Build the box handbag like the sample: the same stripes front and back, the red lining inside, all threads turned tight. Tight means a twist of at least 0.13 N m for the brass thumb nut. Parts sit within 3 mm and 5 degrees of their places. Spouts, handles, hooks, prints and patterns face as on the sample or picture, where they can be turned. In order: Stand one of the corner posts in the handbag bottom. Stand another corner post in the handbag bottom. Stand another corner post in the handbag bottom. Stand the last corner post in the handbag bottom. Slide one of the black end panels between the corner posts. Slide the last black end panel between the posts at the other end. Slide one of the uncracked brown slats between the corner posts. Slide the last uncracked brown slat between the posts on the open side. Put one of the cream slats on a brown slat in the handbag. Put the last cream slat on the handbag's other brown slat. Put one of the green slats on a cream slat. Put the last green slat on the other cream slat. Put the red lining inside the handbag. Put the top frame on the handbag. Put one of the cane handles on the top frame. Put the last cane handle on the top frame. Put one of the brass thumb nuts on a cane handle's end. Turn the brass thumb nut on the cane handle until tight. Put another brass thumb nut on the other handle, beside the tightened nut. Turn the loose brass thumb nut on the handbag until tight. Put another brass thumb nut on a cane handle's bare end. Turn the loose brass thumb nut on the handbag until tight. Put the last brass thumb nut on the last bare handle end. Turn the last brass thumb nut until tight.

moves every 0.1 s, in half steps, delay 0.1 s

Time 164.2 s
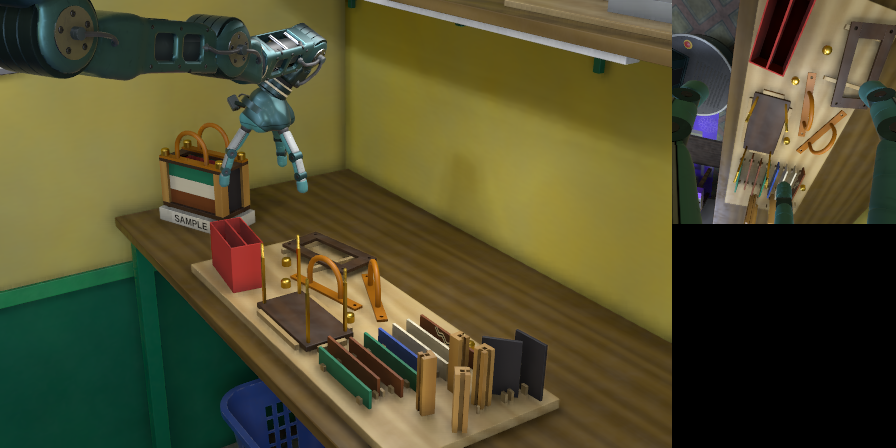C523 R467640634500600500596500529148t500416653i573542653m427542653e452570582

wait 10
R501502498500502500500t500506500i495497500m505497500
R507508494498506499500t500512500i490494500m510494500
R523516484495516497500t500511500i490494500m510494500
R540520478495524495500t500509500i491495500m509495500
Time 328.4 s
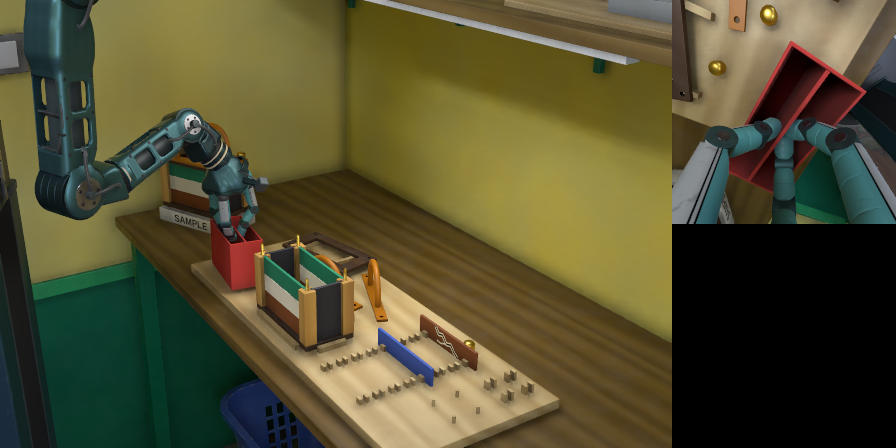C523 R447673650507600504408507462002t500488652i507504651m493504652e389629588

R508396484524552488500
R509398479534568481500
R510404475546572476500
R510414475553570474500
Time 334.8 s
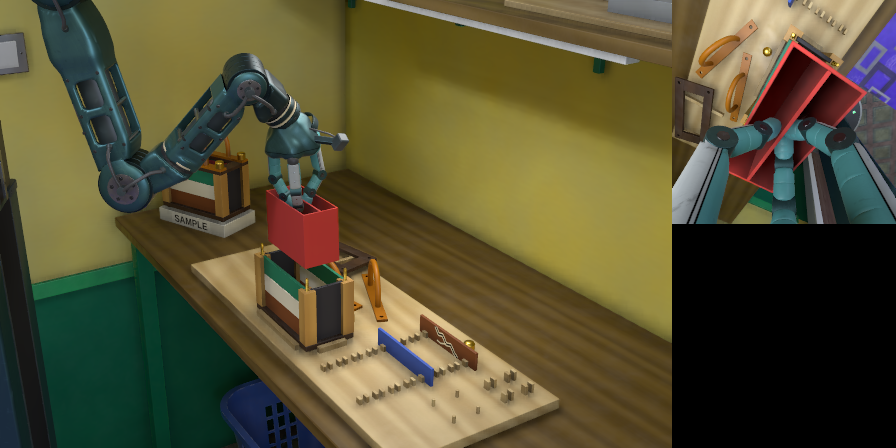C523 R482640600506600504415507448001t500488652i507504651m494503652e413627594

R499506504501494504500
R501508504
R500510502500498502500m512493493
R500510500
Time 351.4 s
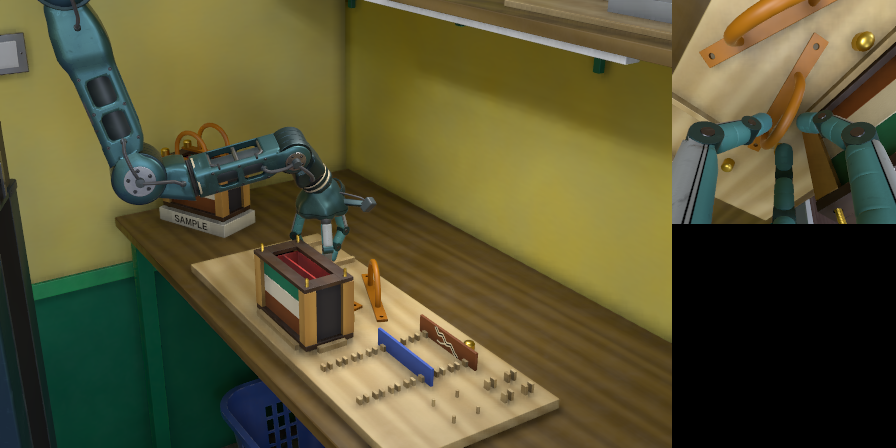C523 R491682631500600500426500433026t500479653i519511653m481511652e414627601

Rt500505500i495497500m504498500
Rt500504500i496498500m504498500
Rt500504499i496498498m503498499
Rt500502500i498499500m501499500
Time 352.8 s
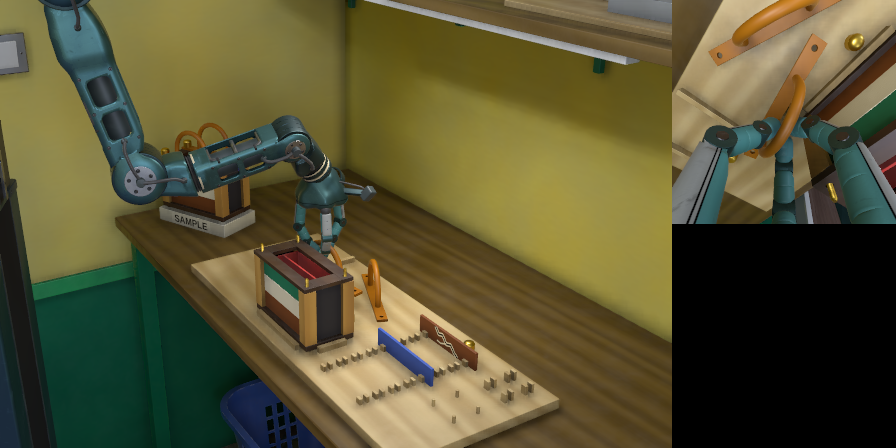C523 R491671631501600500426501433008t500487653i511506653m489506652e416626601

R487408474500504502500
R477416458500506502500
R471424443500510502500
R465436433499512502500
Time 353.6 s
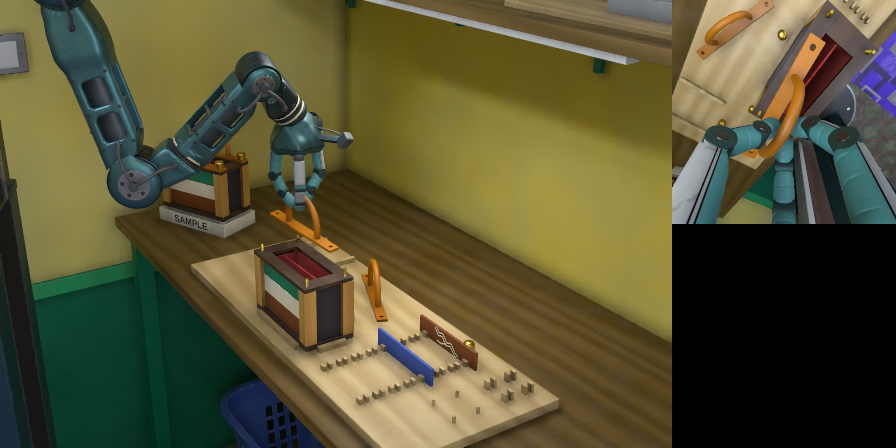C523 R479643607501600500418501443008t500487653i511506653m489506652e412627596

R468510438500510502500
R480516460
R491518482498502500500
R499518494
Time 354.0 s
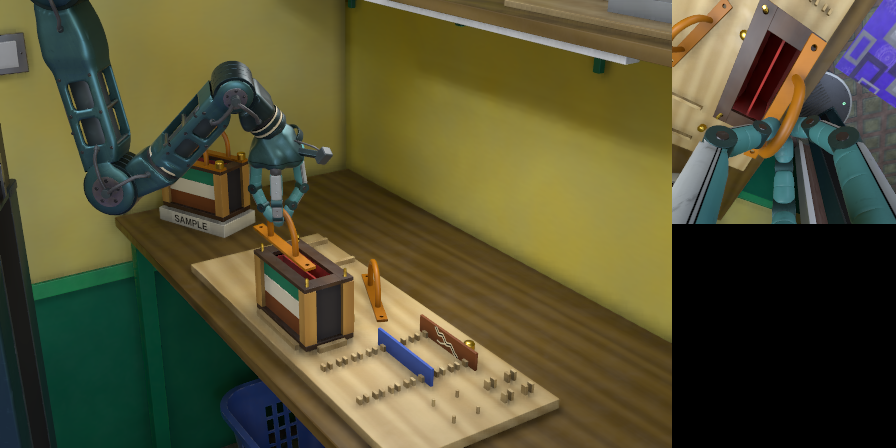C523 R473645595500600501414501448008t500487653i511506653m489506652e406628594

hold
hold
R500500500
hold
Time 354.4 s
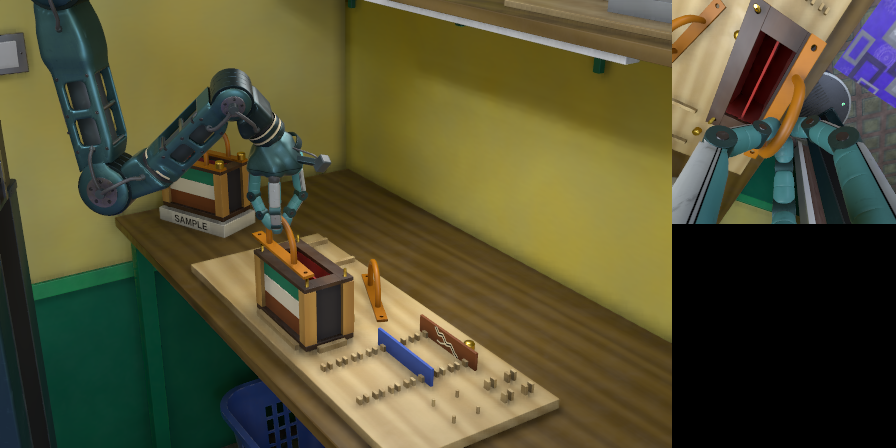C523 R473647595500600500414500449008t500487653i511506653m489506652e405629594

hold
hold
hold
hold
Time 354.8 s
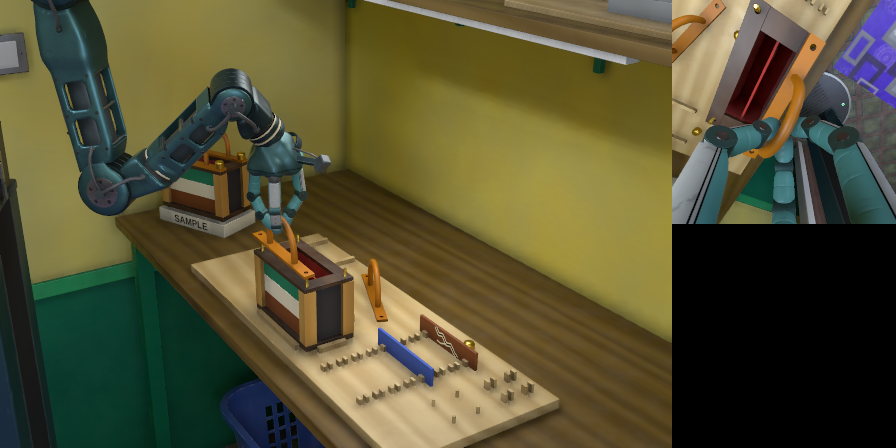C523 R473647595500600500414500449008t500487653i511506653m489506652e405629594

hold
hold
R502502500
R503506497500502500500
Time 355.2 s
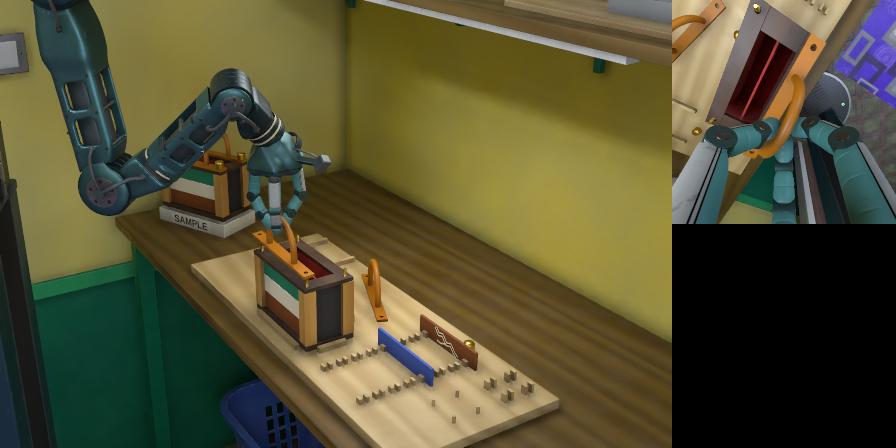C523 R473647595500600500414500449008t500487653i511506653m489506652e405629594

R501508498
R500510498
R500508500
R500508500
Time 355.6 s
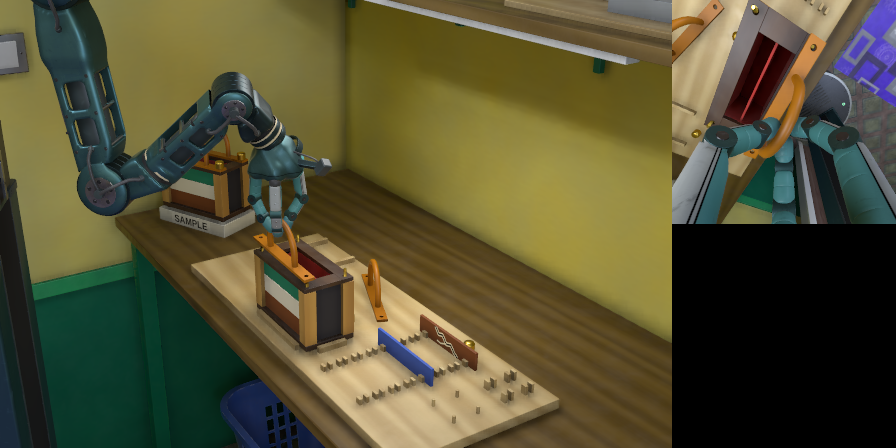C523 R473649595500600500414500449008t500487653i511506653m489506652e404629594

R500508500
R500508500
R500506500
hold
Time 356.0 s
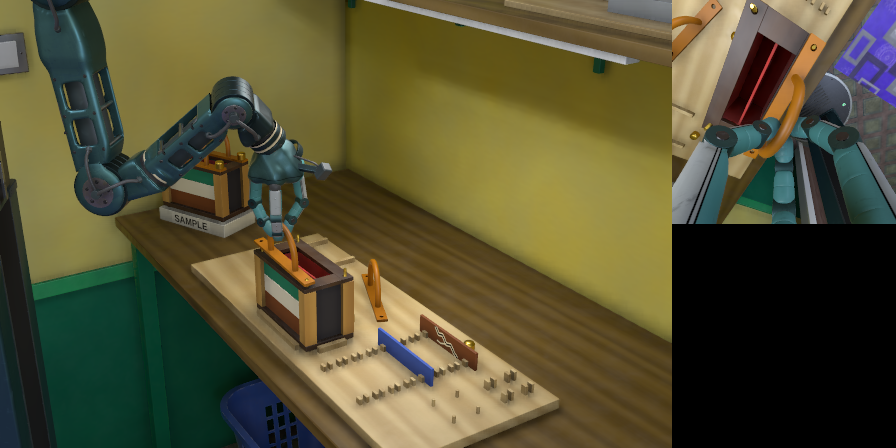C523 R473651595500600500414500449008t500487653i511506653m489506652e403629594

hold
R500498500
R500494500
R500488500
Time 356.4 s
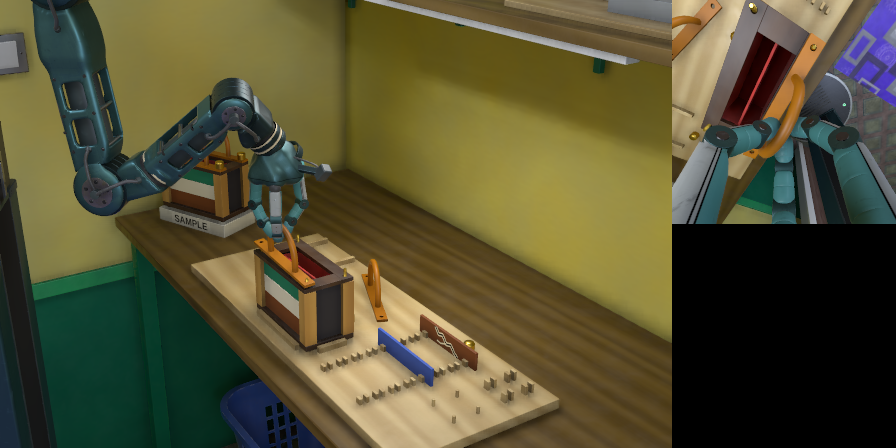C523 R473650595500600500414500449008t500487653i511506653m489506652e403629594

R500486500
R500488500
R500492500
R500496502
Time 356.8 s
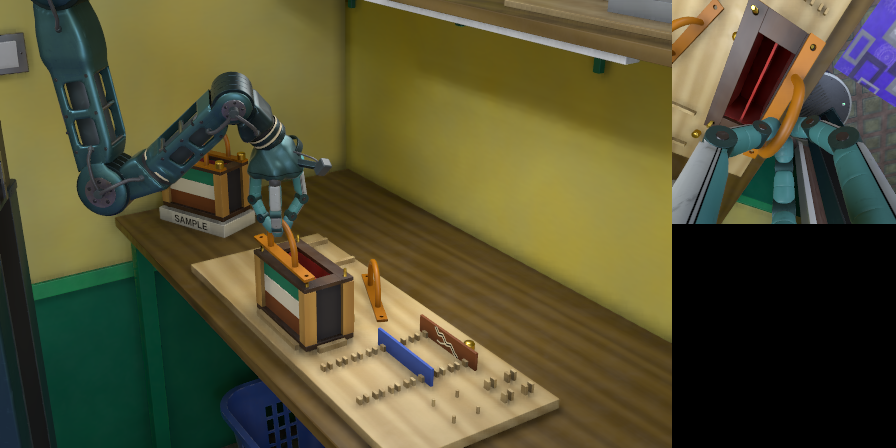C523 R473648595500600500414500449008t500487653i511506653m489506652e404629594

hold
R499500502498498500500
hold
hold
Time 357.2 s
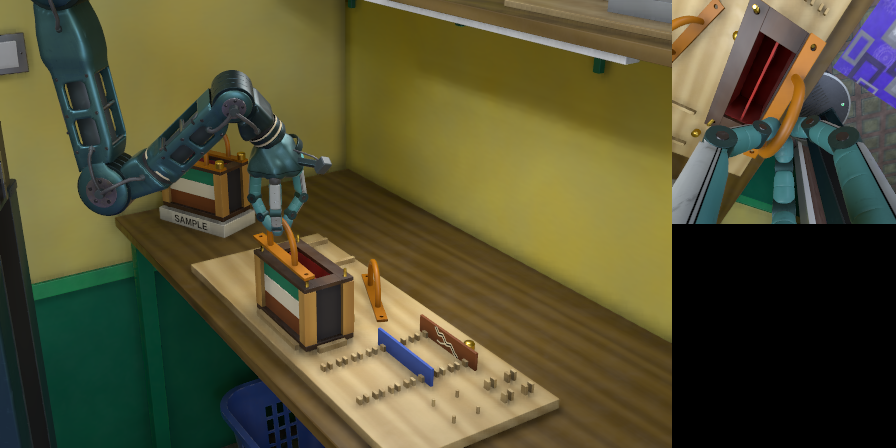C523 R473648595500600499414500449008t500487653i511506653m489506652e405629594

hold
hold
R500498500
R500496500
R500494500
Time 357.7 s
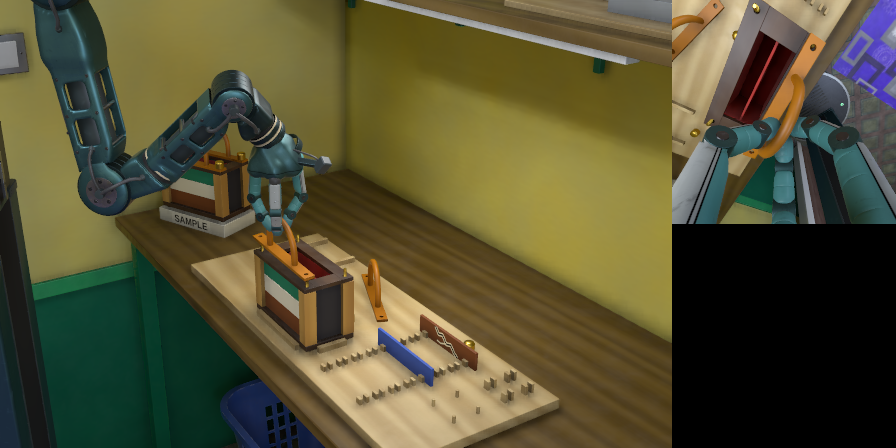C523 R473648595500600499414500449008t500487653i511506653m489506652e405629594

R500494500
R500498500
R500502500
R501506498500502500500
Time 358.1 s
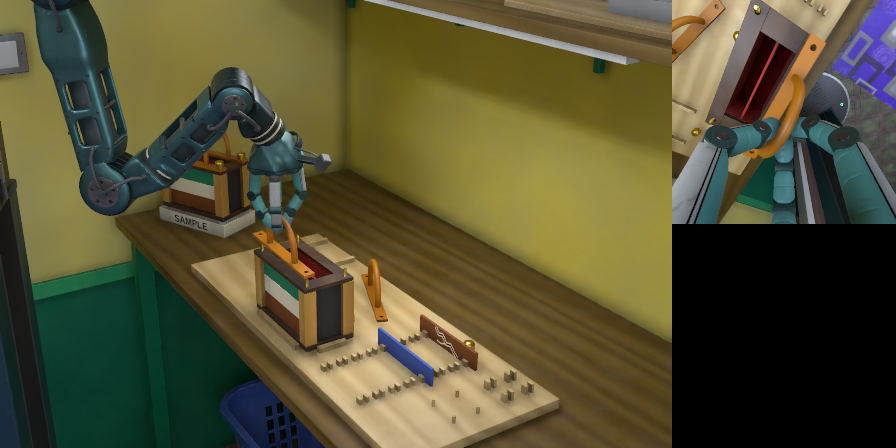C523 R473647595500600499414500449008t500487653i511506653m489506652e405629594

R501506498
hold
hold
hold
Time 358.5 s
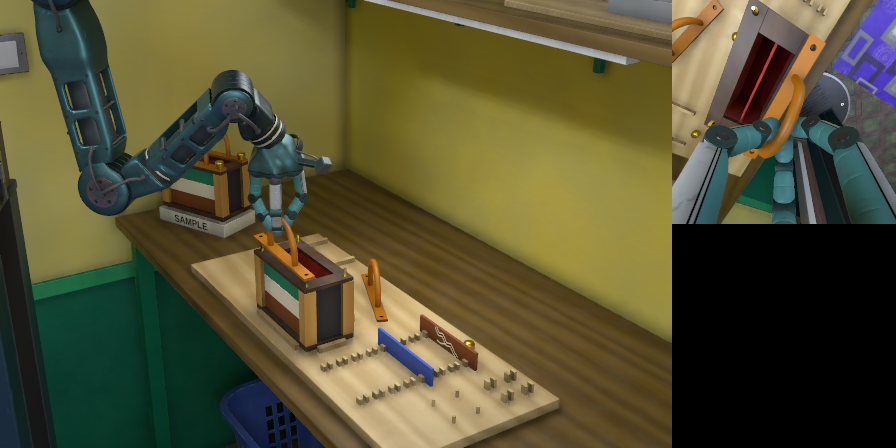C523 R473648595500600499414500449008t500487653i511506653m489506652e405629594

hold
R500496500
R500494500
R500494500
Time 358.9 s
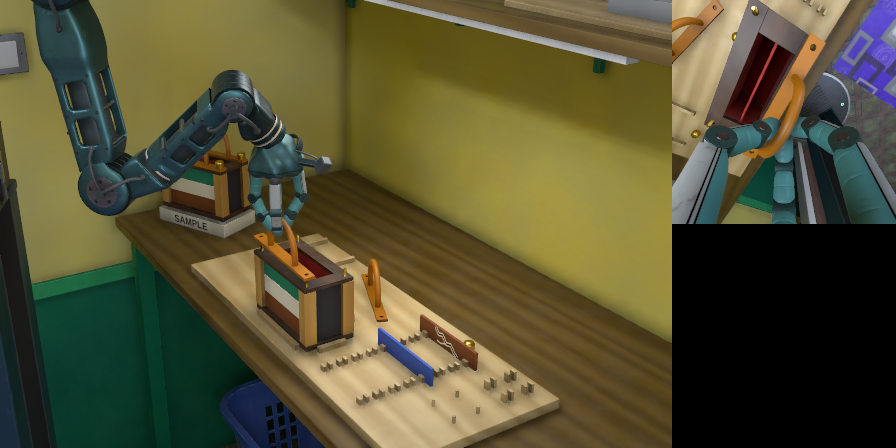C523 R473647595500600499414500449008t500487653i511506653m489506652e405629594

R500496500
hold
R500502500
R500506500
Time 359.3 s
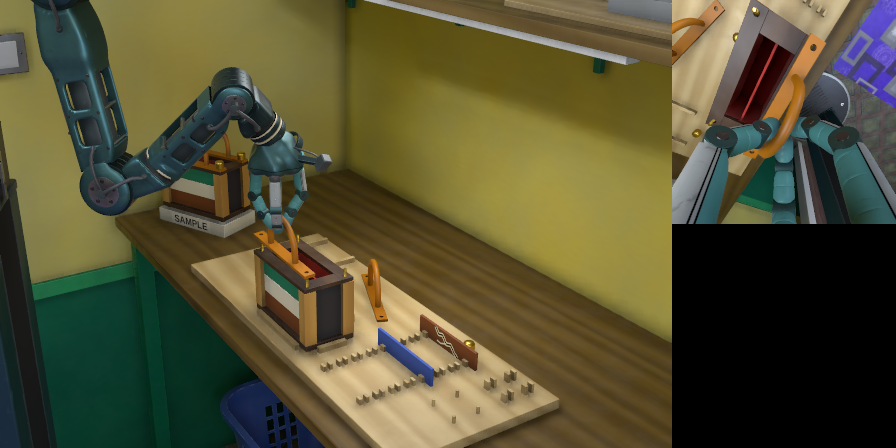C523 R473647595500600499414500449008t500487653i511506653m489506652e405628594

hold
R500504500
hold
R500500500
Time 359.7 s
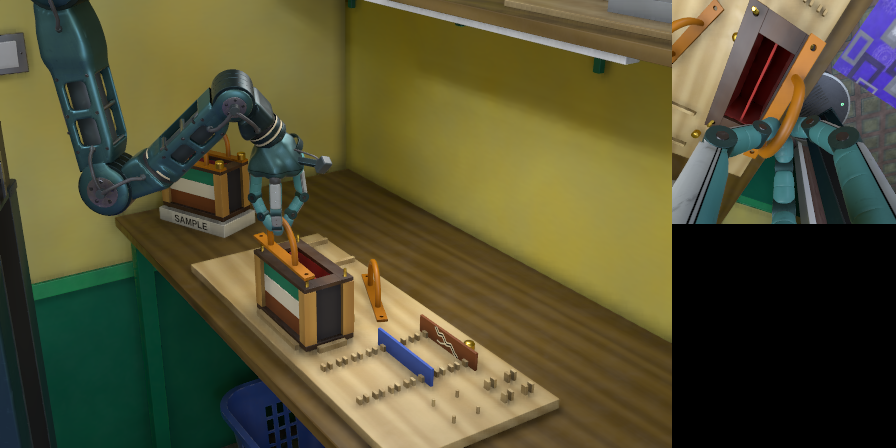C523 R473648595500600499414500449008t500487653i511506653m489506652e405629594

hold
hold
R500496500
R500494500
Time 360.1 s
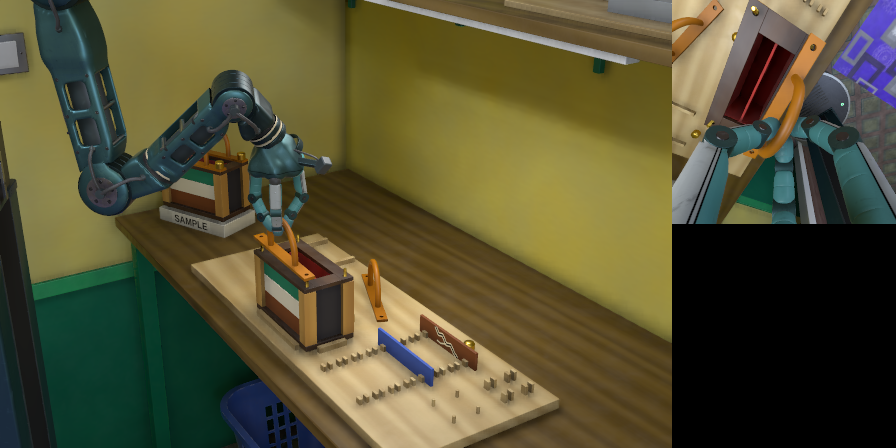C523 R473648595500600499414500449008t500487653i511506653m489506652e405629594

R500494500
R500494500
R500498500
R500504500
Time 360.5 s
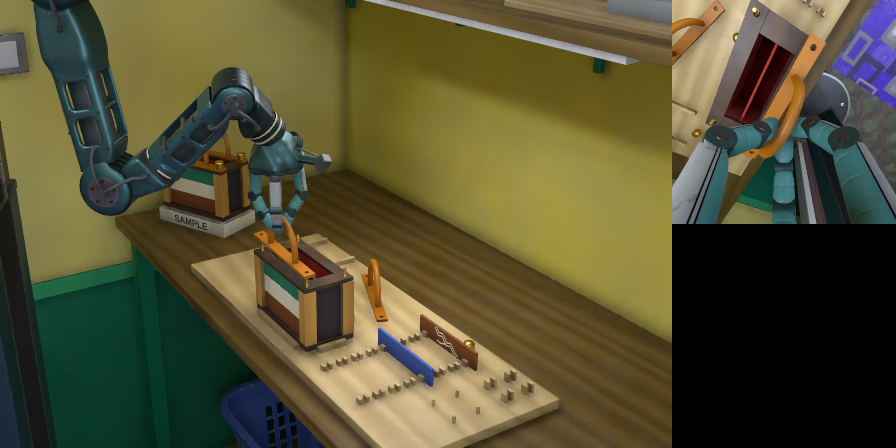C523 R473646595500600499414500449008t500487653i511506653m489506652e406628594

R500506500
R498506500
hold
hold
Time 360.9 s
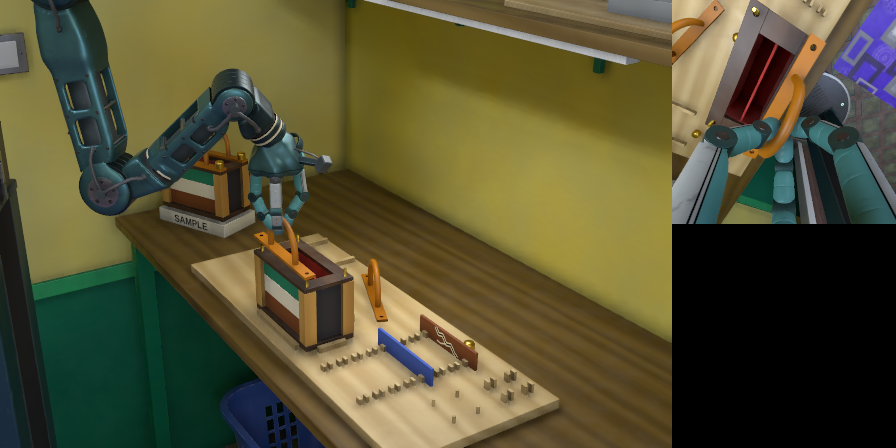C523 R473648595500600499414500449008t500487653i511506653m489506652e405629594

hold
R502500500
hold
hold
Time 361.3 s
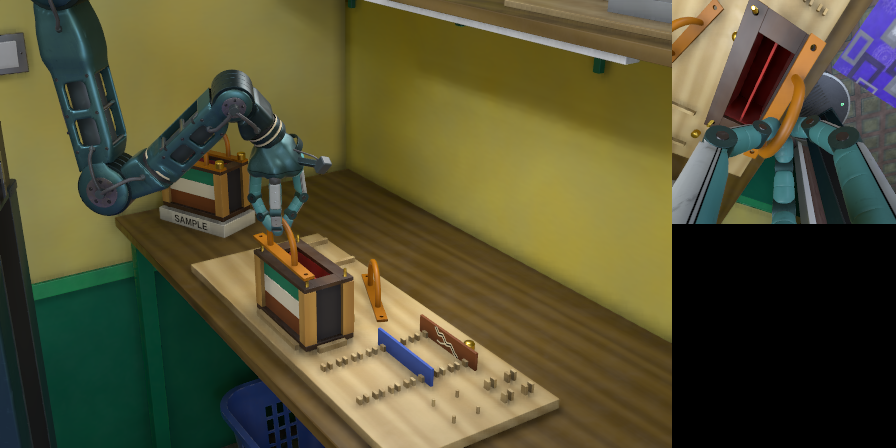C523 R473648595500600499414500449008t500487653i511506653m489506652e405629594

hold
hold
hold
R500496500
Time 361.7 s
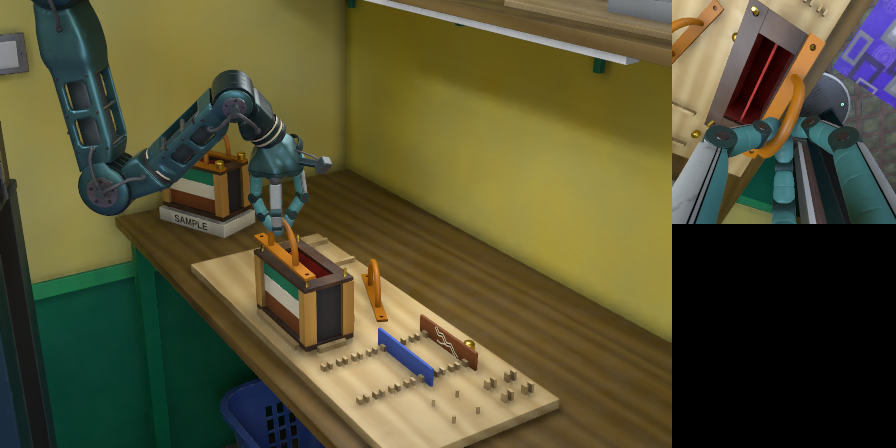C523 R473648595500600499414500449008t500487653i511506653m489506652e405629594

R500494500
R500494500
hold
R498500500502500500500
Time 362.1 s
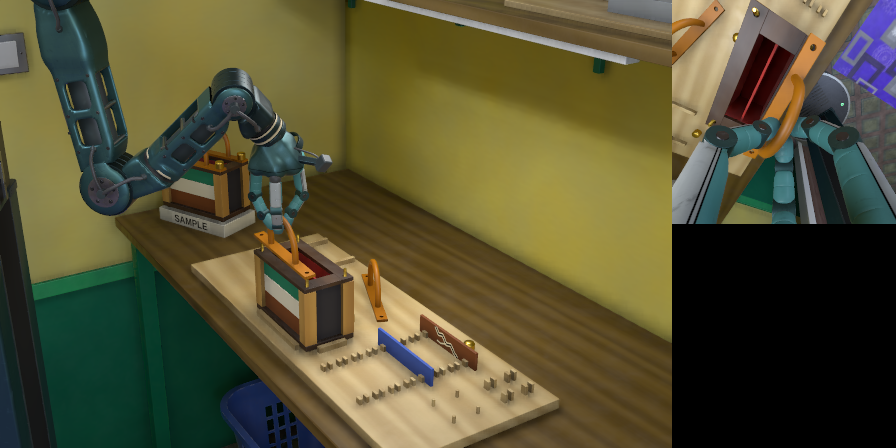C523 R473647595500600499414500449008t500487653i511506653m489506652e406628594

R498502499
R500504498
R500504500
R500504500
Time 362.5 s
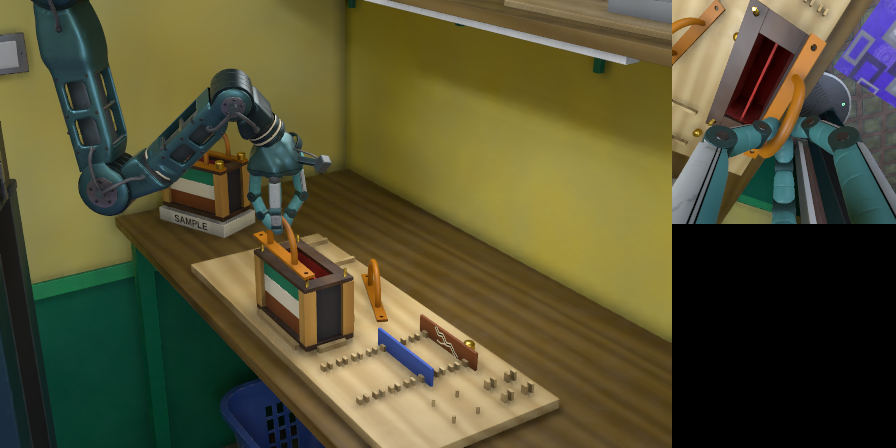C523 R473647594500600500414500449008t500487653i511506653m489506652e405629594

hold
hold
hold
hold
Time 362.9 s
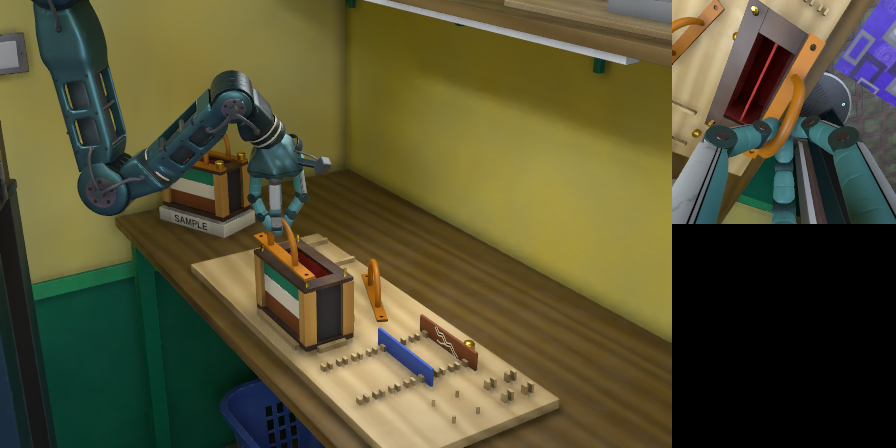C523 R473648594500600500414500449008t500487653i511506653m489506652e405629594

hold
R500496500
R500494500
R500494500
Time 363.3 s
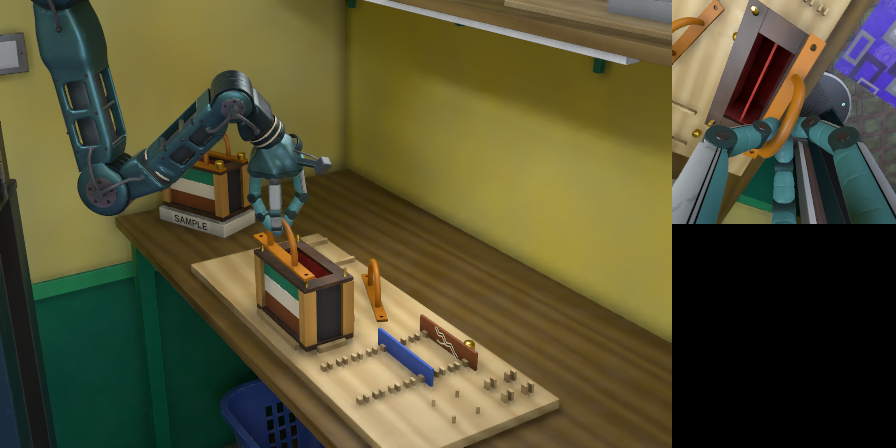C523 R473647594500600500414500449008t500487653i511506653m489506652e405629594

R500494500
R500498500
R500504502
R500506502
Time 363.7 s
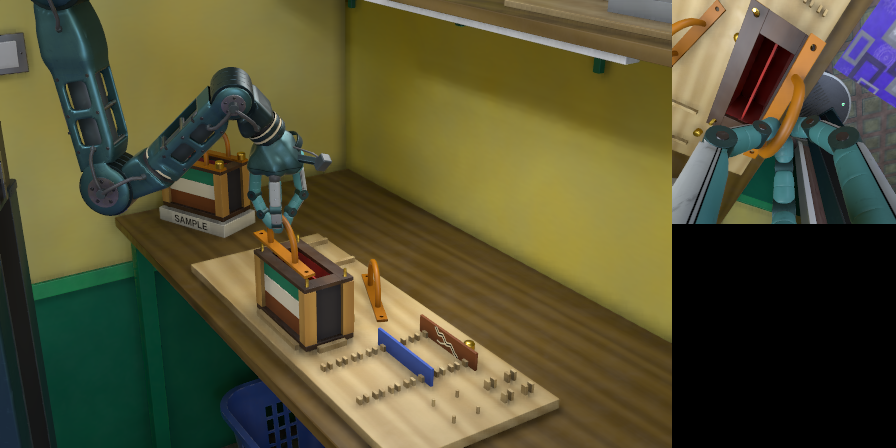C523 R473647594500600500414500449008t500487653i511506653m489506652e405629594

R500506500
hold
hold
hold
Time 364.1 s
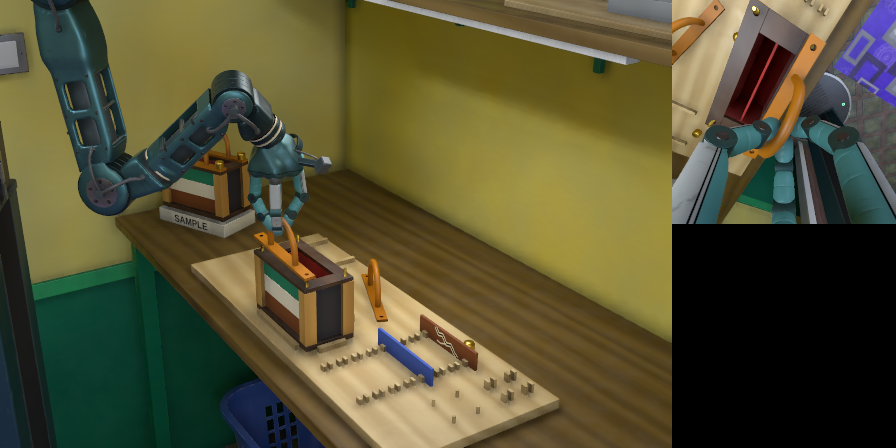C523 R473648595500600500414500449008t500487653i511506653m489506652e405629594

R500498500
R500494500
R500492500
hold
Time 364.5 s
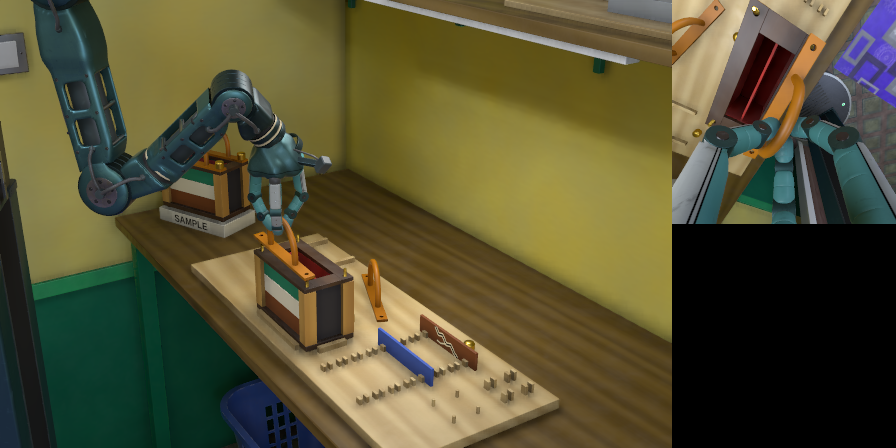C523 R473647595500600500414500449008t500487653i511506653m489506652e405629594

R500500500
R500504502
R500506502
R500504500
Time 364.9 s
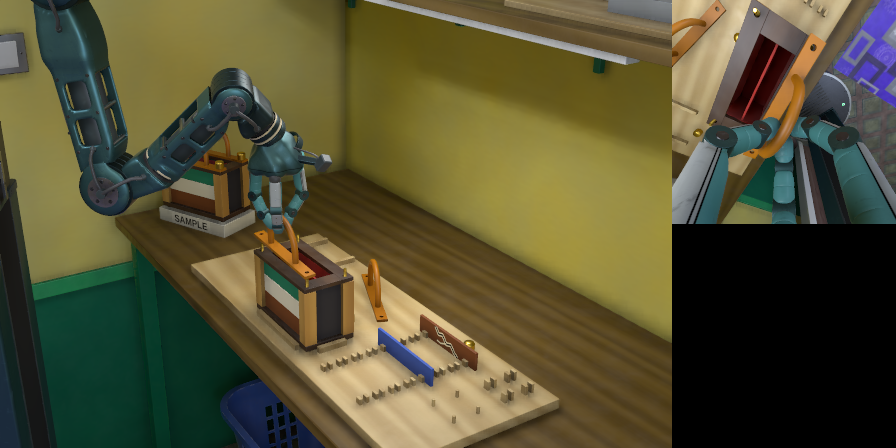C523 R473647595500600500414500449008t500487653i511506653m489506652e405629594

hold
hold
R500502500
R500506500498500500500
R500508500
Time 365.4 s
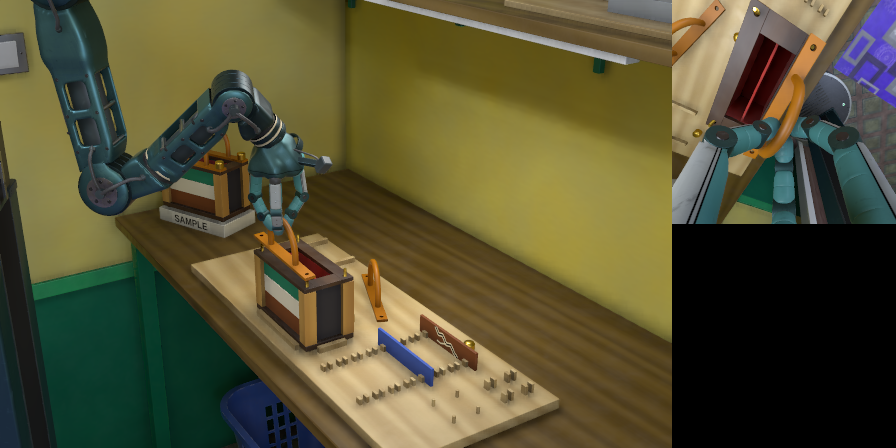C523 R473648595500600500414500449008t500487653i511506653m489506652e405629594

R500508500
R500508500
R500510500
R500510500
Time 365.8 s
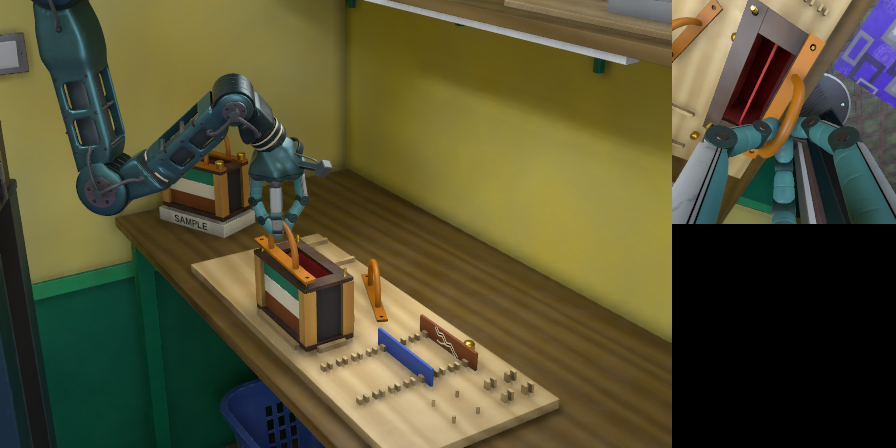C523 R473650595500600499414500449008t500487653i511506653m489506652e404629594

hold
hold
hold
R500498500
R500494500
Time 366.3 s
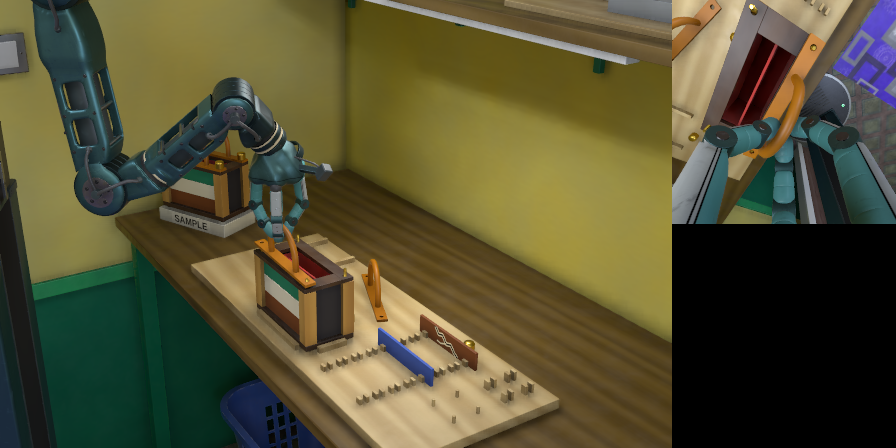C523 R473651595500600499414500449008t500487653i511506653m489506652e403629594

R500488500
R500486500
R500488500
R500492500
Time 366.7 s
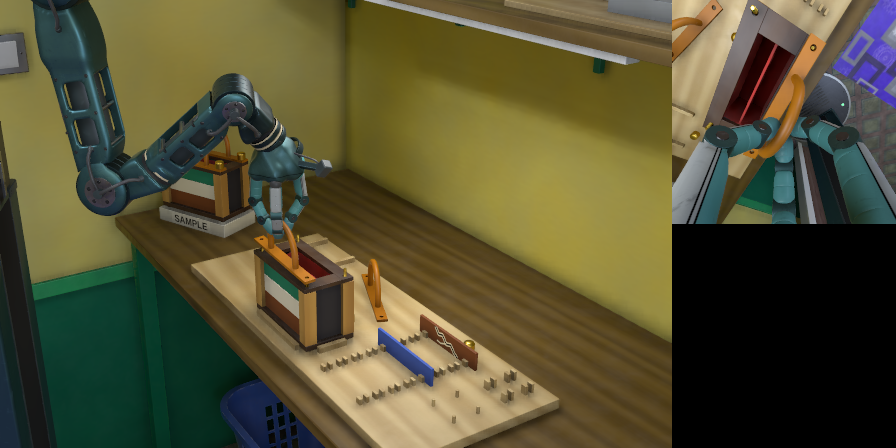C523 R473649595500600499414500449008t500487653i511506653m489506652e405629594

hold
R499498502
R497500503500498500500
R497502503
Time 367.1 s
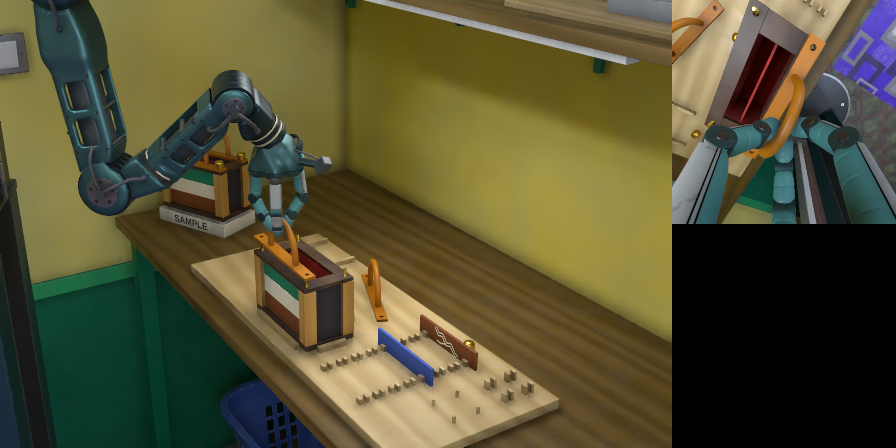C523 R473648595500600499414500449008t500487653i511506653m489506652e405629594

hold
hold
hold
hold
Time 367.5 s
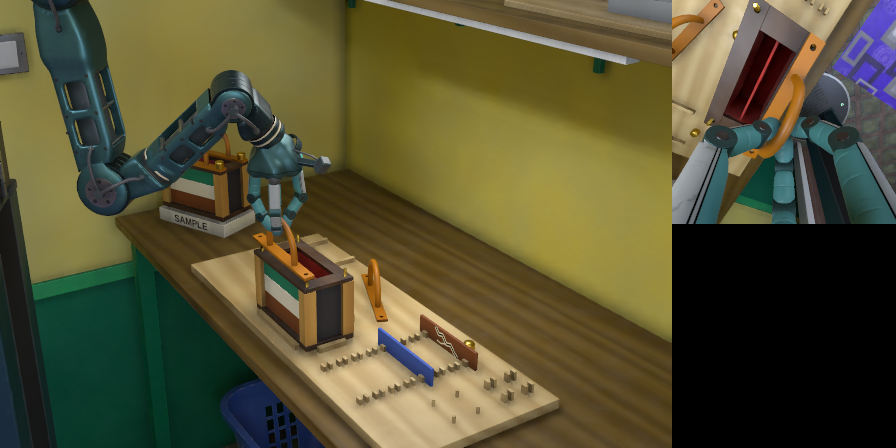C523 R473648595500600499414500449008t500487653i511506653m489506652e404629594

R500498500
R500496500
R500494500
R500494500
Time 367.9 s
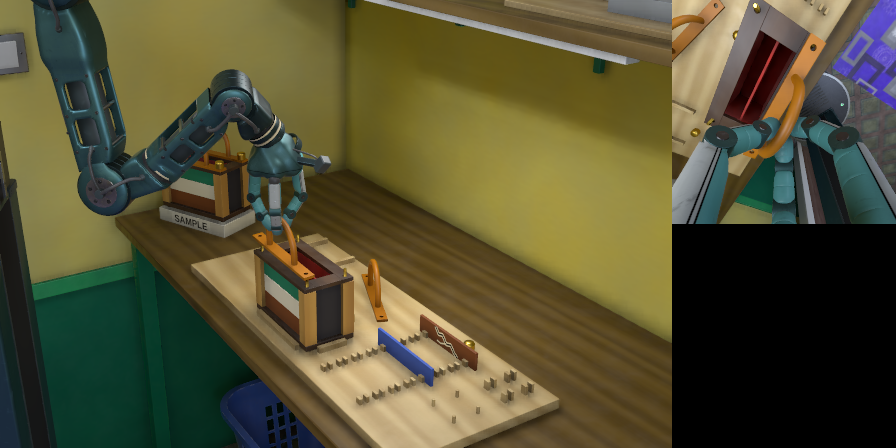C523 R473647595500600499414500449008t500487653i511506653m489506652e405629594

R500494500
R500498500
R500502500
R501506498500502500500
